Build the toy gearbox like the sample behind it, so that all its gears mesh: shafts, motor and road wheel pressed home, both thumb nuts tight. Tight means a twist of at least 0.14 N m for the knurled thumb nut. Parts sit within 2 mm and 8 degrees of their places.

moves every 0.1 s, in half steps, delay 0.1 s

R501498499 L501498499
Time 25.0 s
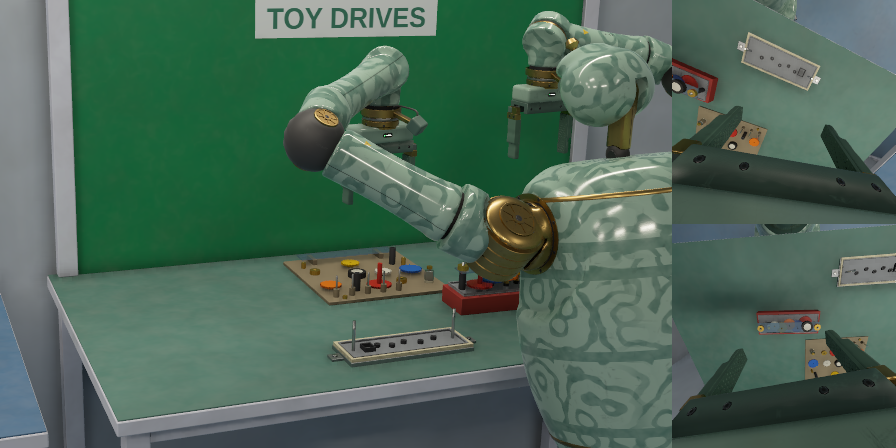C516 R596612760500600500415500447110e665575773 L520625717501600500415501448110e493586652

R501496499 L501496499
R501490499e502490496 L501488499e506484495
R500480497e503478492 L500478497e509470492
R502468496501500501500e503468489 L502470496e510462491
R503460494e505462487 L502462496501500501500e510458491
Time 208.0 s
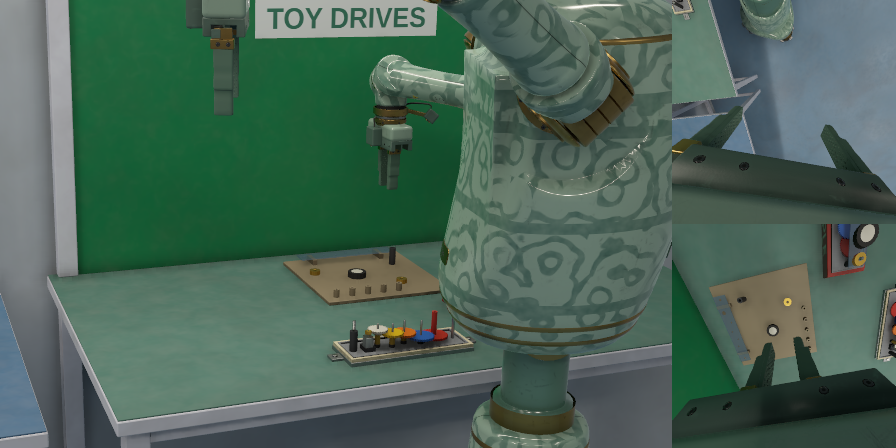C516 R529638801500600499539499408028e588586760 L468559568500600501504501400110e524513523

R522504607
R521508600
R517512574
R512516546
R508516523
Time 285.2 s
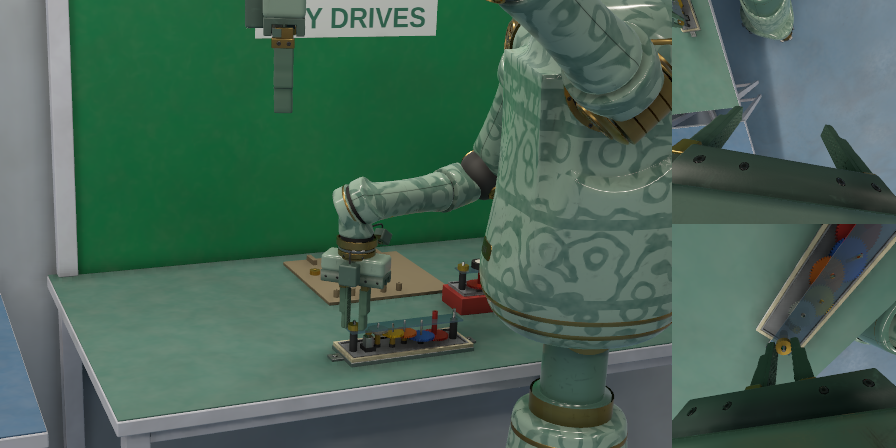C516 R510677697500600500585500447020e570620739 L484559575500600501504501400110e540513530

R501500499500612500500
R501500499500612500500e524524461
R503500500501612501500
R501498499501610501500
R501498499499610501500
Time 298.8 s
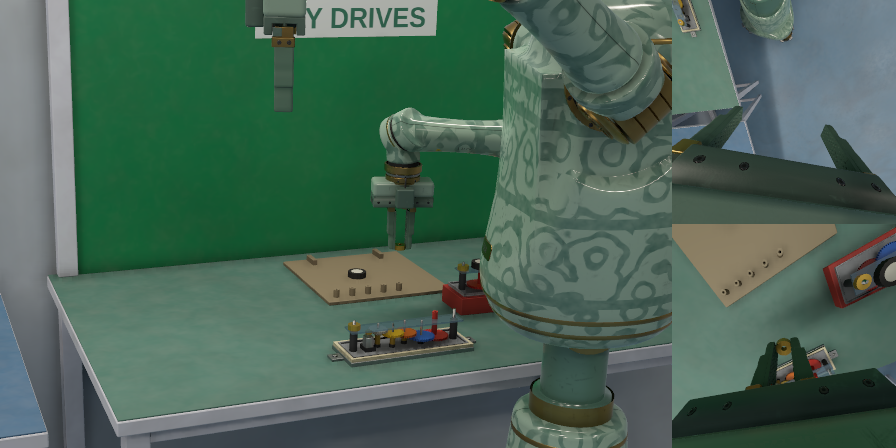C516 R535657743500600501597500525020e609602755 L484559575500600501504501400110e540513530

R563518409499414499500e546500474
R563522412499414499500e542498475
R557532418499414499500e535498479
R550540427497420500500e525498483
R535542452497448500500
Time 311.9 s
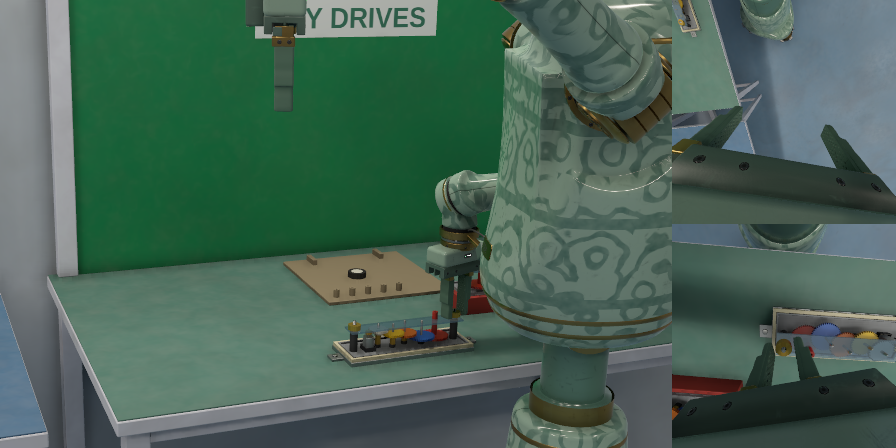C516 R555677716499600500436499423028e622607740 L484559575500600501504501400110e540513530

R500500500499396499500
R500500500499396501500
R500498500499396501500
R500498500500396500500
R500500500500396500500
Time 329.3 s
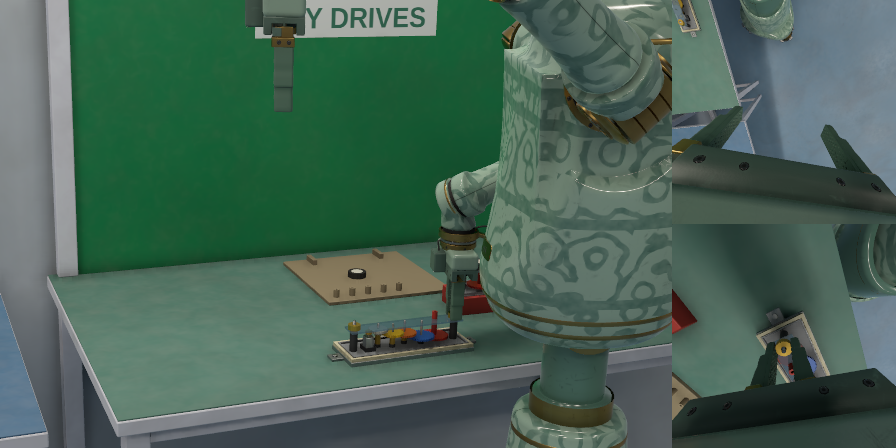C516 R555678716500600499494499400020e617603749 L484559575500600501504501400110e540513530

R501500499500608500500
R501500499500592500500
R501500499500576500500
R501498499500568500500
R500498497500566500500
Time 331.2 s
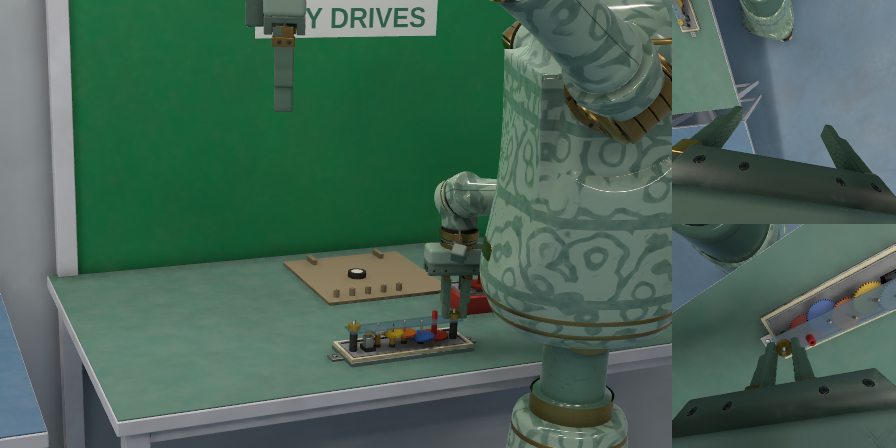C516 R555678716499600499401499488026e628614719 L484559575500600501504501400110e540513530

hold
hold
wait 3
R500484500
R498466504
R487456528
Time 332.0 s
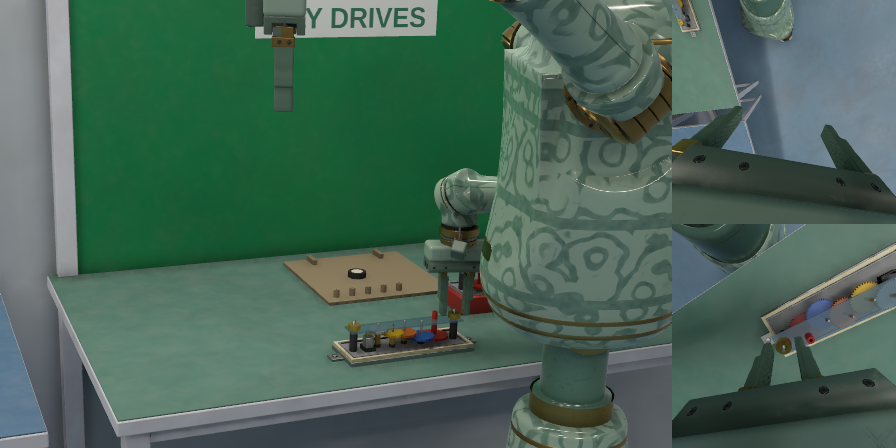C516 R555674716499600499401499488031e628614719 L484559575500600501504501400110e540513530

R475454556
R463468580500488500500
R456484594501476499500
R452496601501472499500
R452500601500470500522
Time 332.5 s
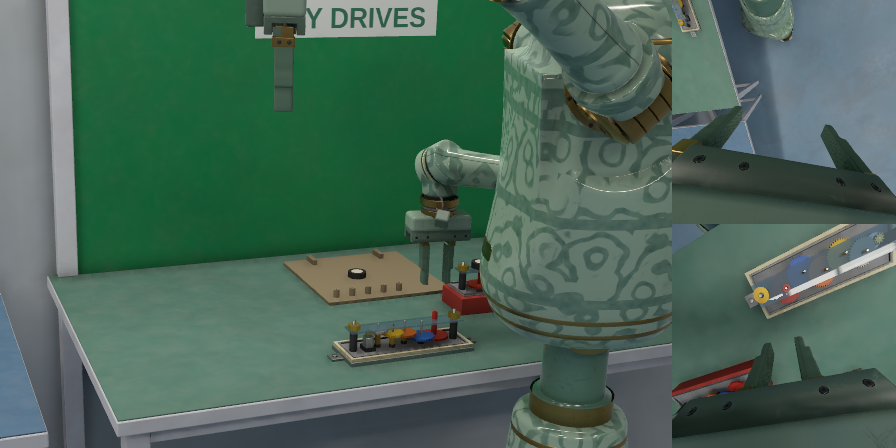C516 R545667737500600499403500474031e617614735 L484559575500600501504501400110e540513530

R455504601500470500500
R455506601501470501500e449494544
R453508603501470501500e445496537
R453510600501470501500e440494538
R453512600501472501500e438492536
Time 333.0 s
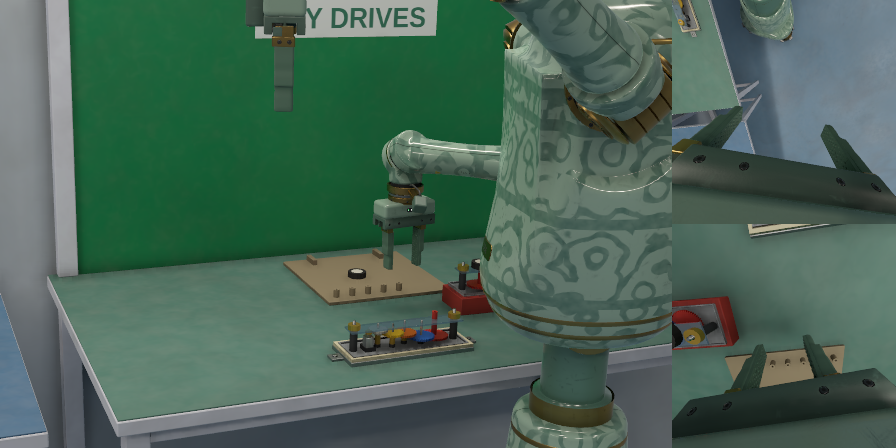C516 R531669764500600499415499448053e602611748 L484559575500600501504501400110e540513530

R455514599500472500500e432492532
R455516599500470500500e425490528
R455520599501470501500
R456526597503470500500
R461530587503472500500
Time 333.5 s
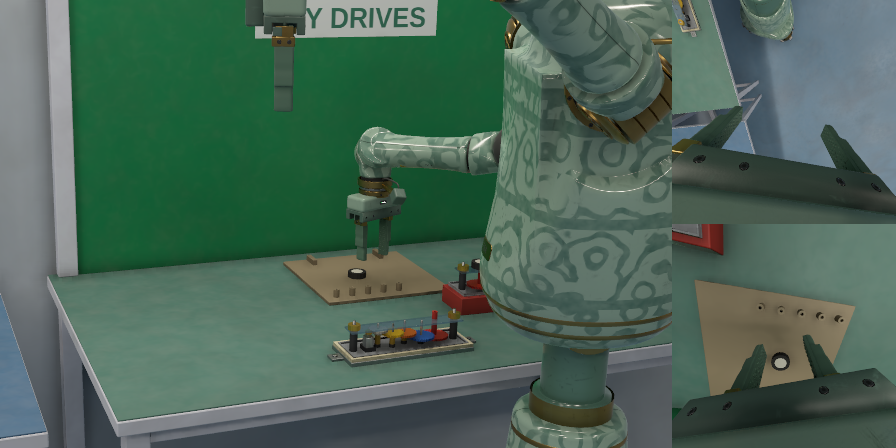C516 R518675791500600498432498427053e580608756 L484559575500600501504501400110e540513530

R472532564503482500500
R484530536
R494522514
R498514504
R500508500
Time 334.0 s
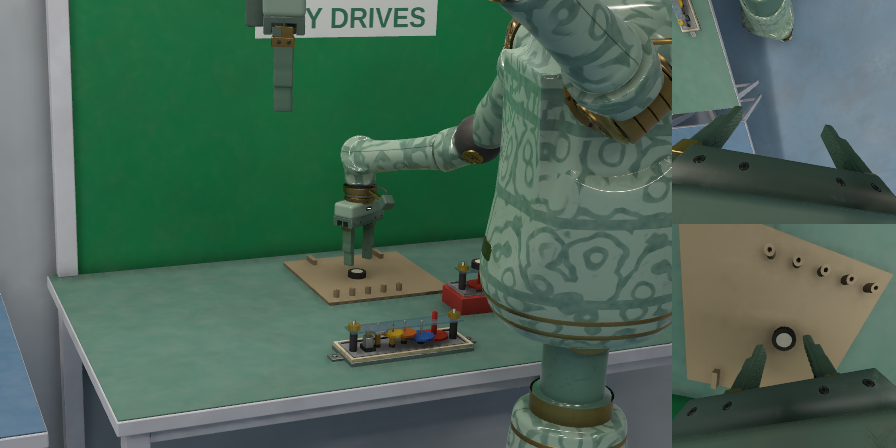C516 R514681800500600499438499421053e567605756 L484559575500600501504501400110e540513530

hold
R501500499
hold
hold
R500508500
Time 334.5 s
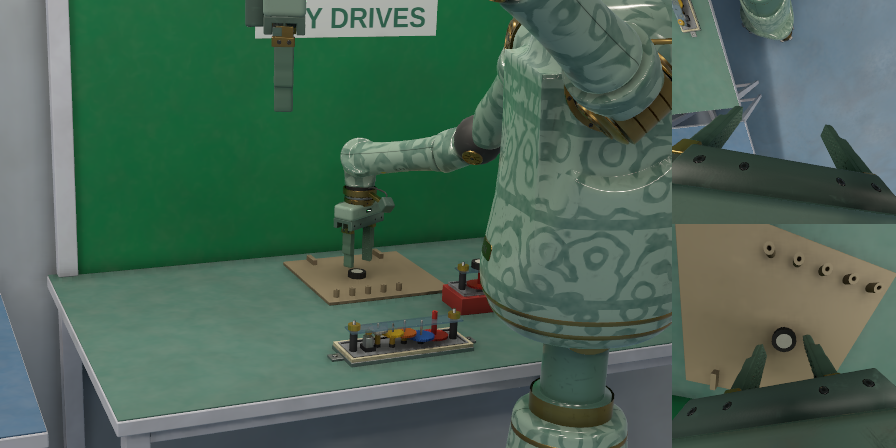C516 R514681800500600499438499421053e567605756 L484559575500600501504501400110e540513530

R500518500
R500526500
R501526499
R501520499
R500510500
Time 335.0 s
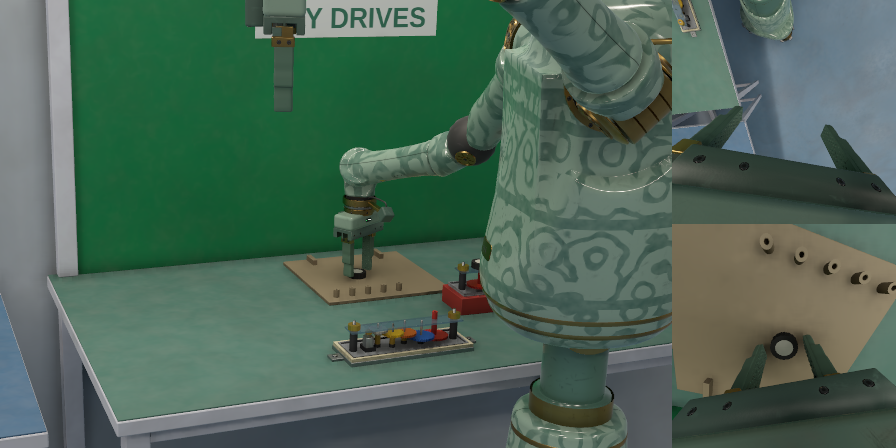C516 R514687800500600499438499421053e563606755 L484559575500600501504501400110e540513530

R500504500
hold
hold
R501500499500500500460
R501500499500500500460
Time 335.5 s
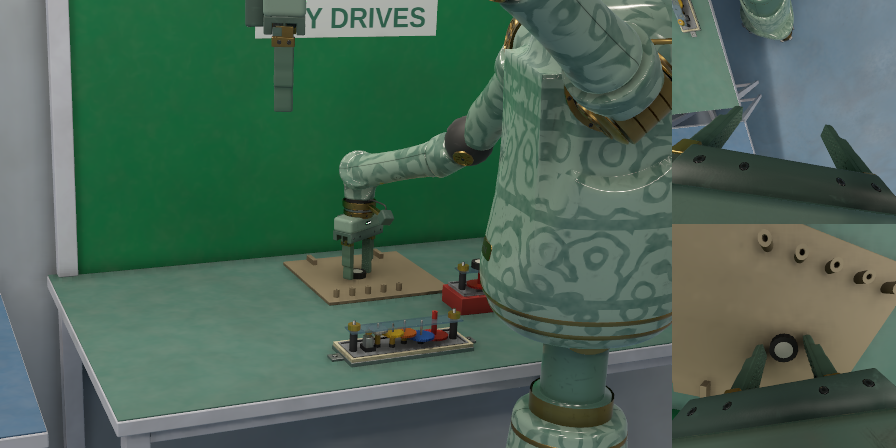C516 R514688800500600499438499421038e563606755 L484559575500600501504501400110e540513530

R500498500500500500462
hold
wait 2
R501488499
R503474492500498500500
R511460471500486500500
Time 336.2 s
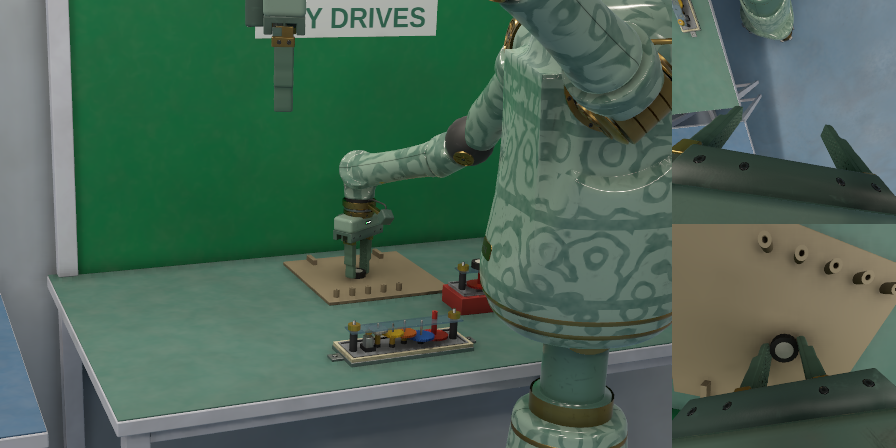C516 R514686800500600499438500421037e566606755 L484559575500600501504501400110e540513530

R519452444499472501500
R530456421499466501500
R535464405497466500500
R537472398497466500500
R536476397499464499500e569504486
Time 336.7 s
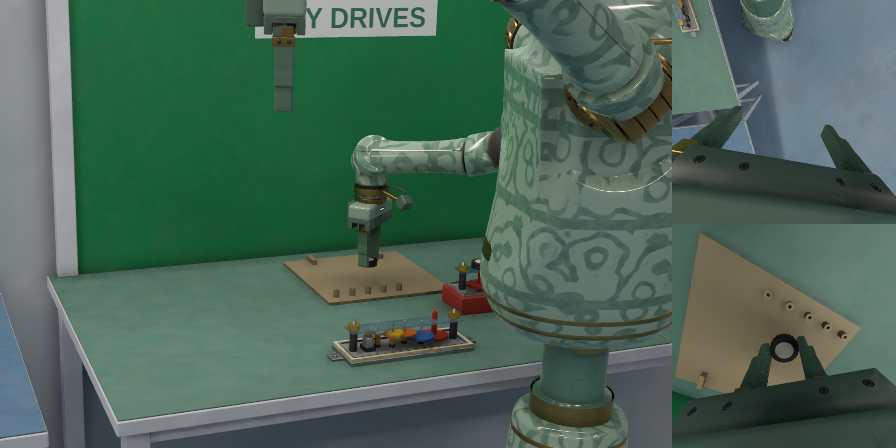C516 R521675782499600500461500408037e590608755 L484559575500600501504501400110e540513530

R536480397499464499500e560502483
R538484397499464499500e554498485
R538486397497464500500e550496487
R537488395497466500500e543498485
R537488395497466500500e537498485
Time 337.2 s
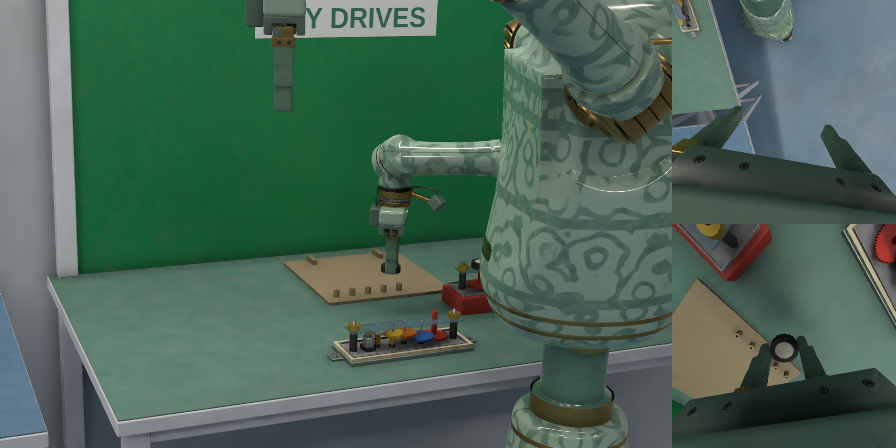C516 R531670754499600500493500400037e605608751 L484559575500600501504501400110e540513530

R537490395499464499500e532500484
R537494395499464499500e526504481
R537496395499466499500e522506480
R535500400497466500500e518510478
R532506408497468500500e514514477
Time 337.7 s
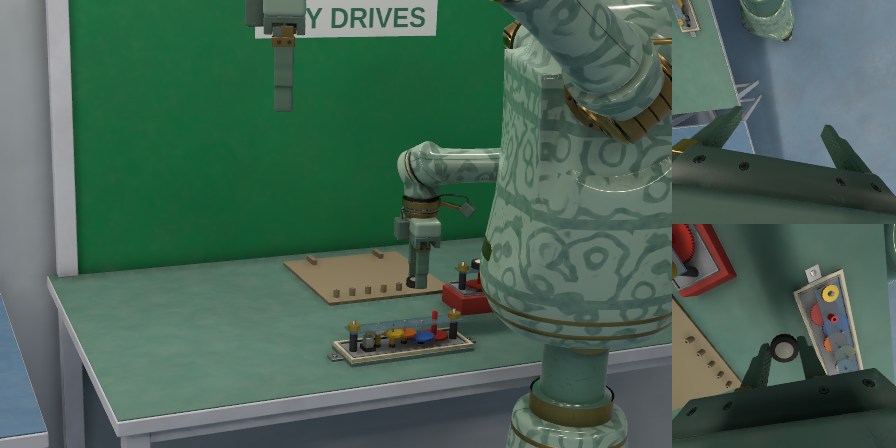C516 R542668727500600500525500403037e612609746 L484559575500600501504501400110e540513530

R524514432500480500500e511514476
R516516458500492500500e507512478
R508514482
R503510494
R501506499
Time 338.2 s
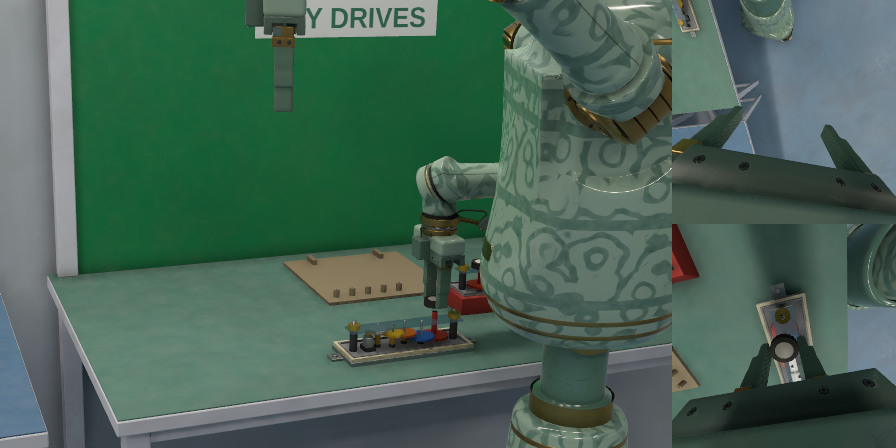C516 R546672714500600499537499407037e614612741 L484559575500600501504501400110e540513530

hold
hold
hold
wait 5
R500504500
R501510501
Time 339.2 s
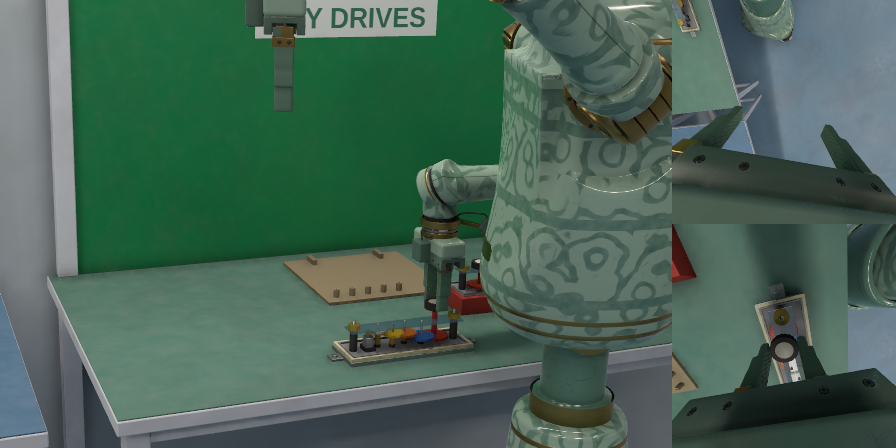C516 R547672714500600499537499407037e614612741 L484559575500600501504501400110e540513530

R501510501
R500508500
hold
hold
hold
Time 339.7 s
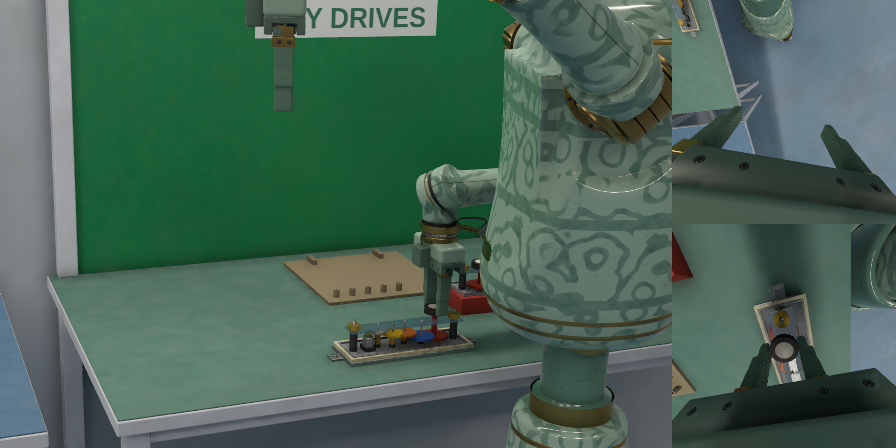C516 R547674714500600499537499407037e614612741 L484559575500600501504501400110e540513530

R500508500
R501516499
R501520499
R500520500
R500522500
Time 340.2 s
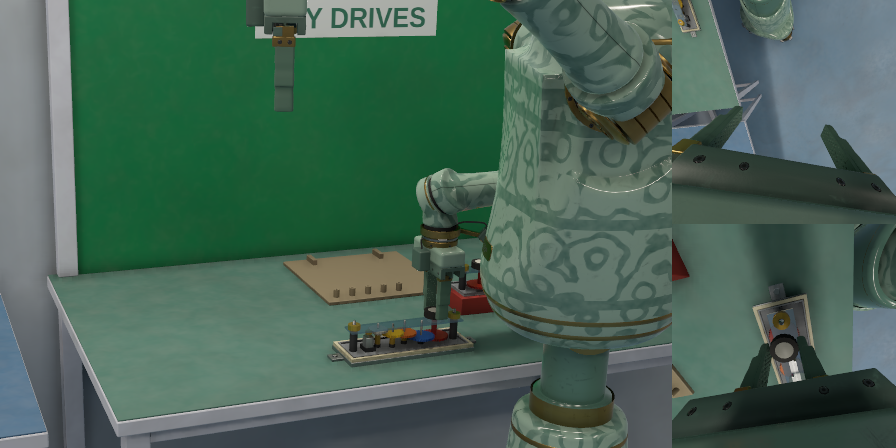C516 R547676714499600500537500407037e614612740 L485559575500600501504501400110e540513530

hold
R501518501
hold
R501516501499500499510
R501508501499500499507
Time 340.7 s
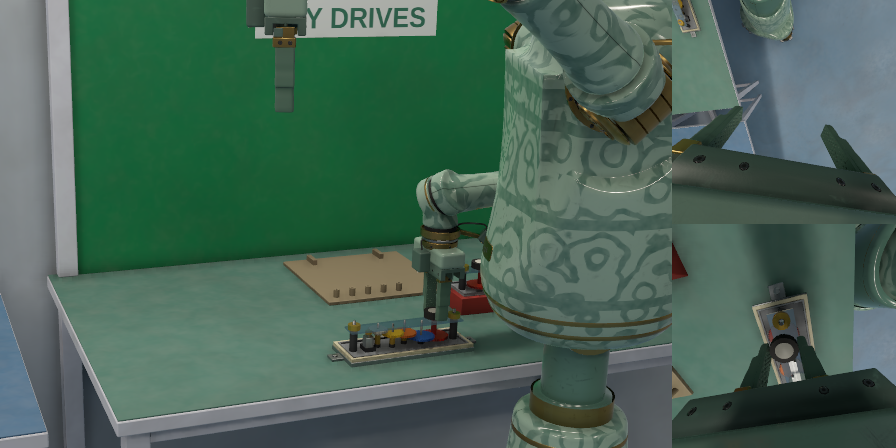C516 R547677714500600499537499407047e614612740 L485559575500600501504501400110e540513530

R500492500500500500500
R501486499500500500503
R501494499
hold
hold
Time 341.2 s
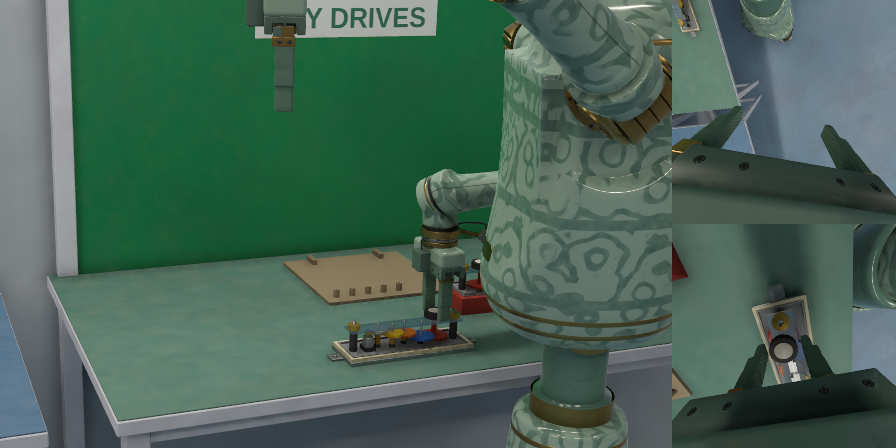C516 R547676714500600499537499407047e614612741 L484559575500600501504501400110e540513530

hold
hold
R500482500
R497462503500500500503
R486436508
